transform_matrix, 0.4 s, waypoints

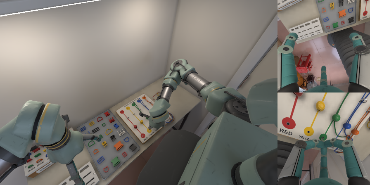R 330 -228 819, 16 -25 -95, -22 -95 22, 0, tips 0 -5 133, 7 4 134, -6 4 134. L 405 172 1070, 0 0 -100, 0 -100 0, 142, tips 0 82 147, 71 -41 147, -71 -41 147. Base. Camera 159 149 1537, 43 -54 -73, -78 -62 -1
right matrix: 0.962 -0.223 0.156 0.330 -0.179 -0.950 -0.255 -0.228 0.205 0.217 -0.954 0.819; gripper: 0.000; thumb: 0.000 -0.005 0.133; index: 0.007 0.004 0.134; middle: -0.006 0.004 0.134
left matrix: 1.000 0.000 -0.002 0.405 0.000 -1.000 0.000 0.172 -0.002 0.000 -1.000 1.070; gripper: 0.142; thumb: 0.000 0.082 0.147; index: 0.071 -0.041 0.147; middle: -0.071 -0.041 0.147
base: 0.000 0.000 0.000

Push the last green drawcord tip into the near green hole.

right matrix: 0.962 -0.223 0.155 0.331 -0.179 -0.950 -0.255 -0.234 0.205 0.218 -0.954 0.819; thumb: 0.000 0.000 0.131; index: 0.000 0.000 0.129; middle: 0.000 -0.001 0.129
left matrix: 1.000 0.000 -0.003 0.405 0.000 -1.000 0.001 0.172 -0.003 -0.001 -1.000 1.070
